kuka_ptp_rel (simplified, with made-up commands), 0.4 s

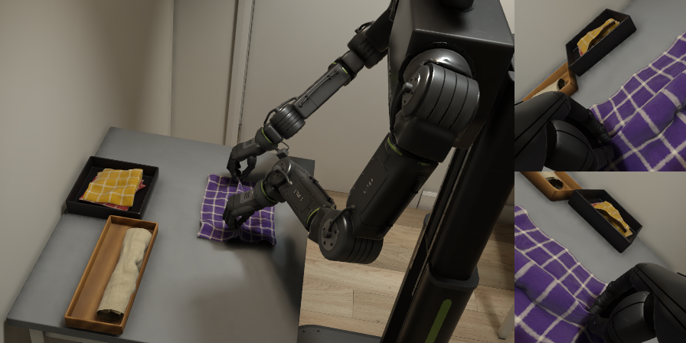R joints 12 44 -61 94 -4 -37 68, 405 -192 40, 1 7 -100, 99 14 2, 0, tips 14 39 102, 17 49 105, 3 46 104, -11 44 102, -23 46 92. L joints 13 10 -69 82 -22 -66 84, 382 -24 40, 2 -5 -100, -99 -10 -2, 0, tips 14 -37 102, 18 -48 104, 3 -48 104, -11 -45 102, -23 -47 92. Torso joints 918. Base. Camera 286 1093 1111, 5 -78 -63, -98 -15 11

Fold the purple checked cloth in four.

R: PTP_REL {A1 0.88, A2 3.41, A3 0.46, A4 7.08, A5 3.33, A6 -4.37, A7 -1.32}
L: PTP_REL {A1 0.33, A2 1.88, A3 0.69, A4 7.33, A5 2.21, A6 -4.30, A7 -3.25}
